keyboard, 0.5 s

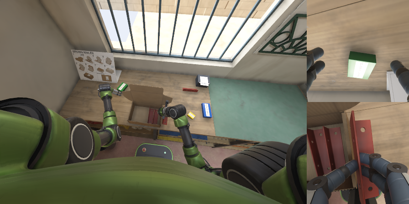R 83 751 290, 8 97 24, 98 -3 -19, 0, tips 0 -7 144, 12 7 146, -12 6 147. L -366 823 546, 23 91 35, -89 5 45, 106, tips 0 62 146, 12 -61 147, -12 -61 147. Base. Camera 900, 0 88 47, 100 0 0

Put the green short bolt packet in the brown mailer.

R> a117 f3 w24 i3 q2 L> f4 w15 i2 e1 l1
